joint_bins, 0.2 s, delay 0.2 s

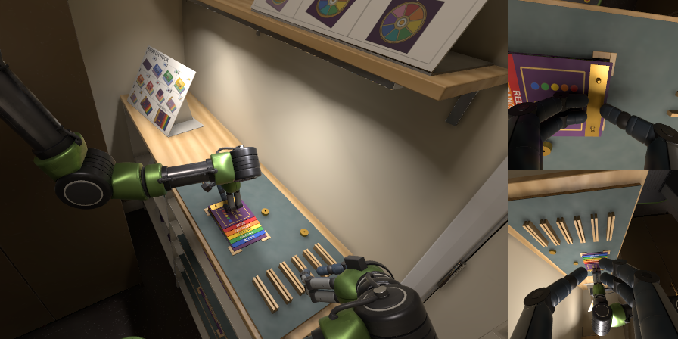R joints 15 10 104 -136 80 3, 560 -181 1053, -3 66 -75, -100 -5 0, 15, tips 0 -16 145, 12 16 147, -12 16 147. L joints -14 14 84 -44 -107 -82, 540 190 913, 2 7 -100, -6 100 7, 14, tips 0 17 129, 12 -14 130, -12 -14 130. Torso joints 735. Camera 263 -350 1527, 44 66 -61, 87 -48 11

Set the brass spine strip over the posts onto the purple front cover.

128 128 128 128 128 128 31 128 128 128 128 128 128 128 128 128 128 128 128 128 128 128 73 128 126 128 128 125 129 128 127 128 128
